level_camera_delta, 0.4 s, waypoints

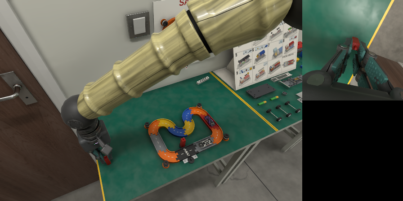R -191 537 263, 1 100 0, -89 0 -46, 13. Base. Camera 583, -4 72 69, 100 5 0

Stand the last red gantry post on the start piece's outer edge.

R506481500500500500496 B500500500
